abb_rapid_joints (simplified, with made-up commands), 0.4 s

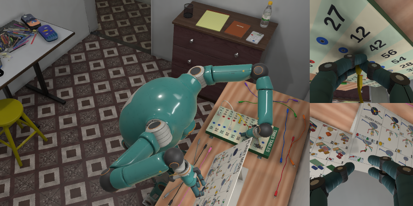R joints 150 131 -79 123 116 -94 -90, 367 -399 1080, 46 21 -86, -49 87 -5, 22, tips 0 -20 145, 12 19 147, -12 19 147. L joints 138 46 -122 97 -60 86 -82, 437 189 810, -34 43 -84, -80 -59 2, 0, tips 0 5 143, 12 1 143, -12 -13 147. Torso joints 358. Base. Camera 491 -1016 2193, -33 61 -72, 88 48 0
T_ROB_R: MoveAbsJ [149.9,130.8,-79.1,123.2,116.5,-93.9,-89.7], v10, fine, tool0;
T_ROB_R: g_MoveTo 22.0;
T_ROB_R: Set_thumb [0.0,-20.1,145.5];
T_ROB_R: Set_index [11.5,19.0,147.0];
T_ROB_R: Set_middle [-11.5,19.0,147.0];
T_ROB_L: MoveAbsJ [138.0,46.3,-121.9,97.5,-59.7,85.6,-81.8], v10, fine, tool0;
T_ROB_L: g_MoveTo 0.0;
T_ROB_L: Set_thumb [0.0,5.0,142.5];
T_ROB_L: Set_index [11.5,0.9,142.9];
T_ROB_L: Set_middle [-11.5,-12.9,147.2];
Set_torso [358.1];
Set_base [0.0,0.0,0.0];

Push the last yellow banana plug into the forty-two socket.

T_ROB_R: MoveAbsJ [150.0,130.8,-79.0,123.1,116.5,-94.1,-89.7], v10, fine, tool0;
T_ROB_R: Set_thumb [0.0,-19.9,145.9];
T_ROB_R: Set_index [11.5,18.7,147.1];
T_ROB_R: Set_middle [-11.5,18.7,147.1];
T_ROB_L: MoveAbsJ [138.5,46.6,-121.7,98.0,-59.6,85.8,-81.5], v10, fine, tool0;
T_ROB_L: Set_thumb [0.0,7.5,142.8];
T_ROB_L: Set_index [11.5,-2.3,143.0];
T_ROB_L: Set_middle [-11.5,-15.4,147.4];
